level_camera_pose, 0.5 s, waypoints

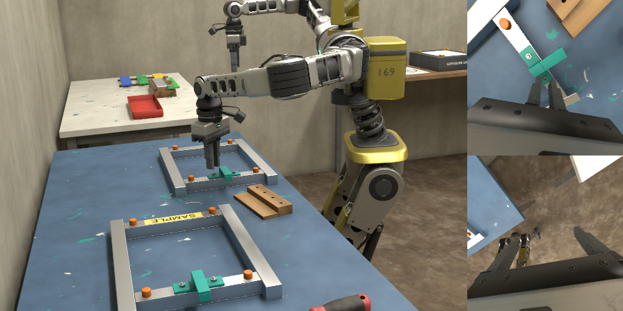R -7 305 2051, 0 100 0, 9 0 100, 110. L -77 462 1376, 0 100 0, -55 0 -83, 15. Base. Camera 533, -1 31 95, 100 5 0
R498576763500600500509500600110 L481616594500600500445500417015 B500500500

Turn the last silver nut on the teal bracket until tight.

L481619594500600500552500414015
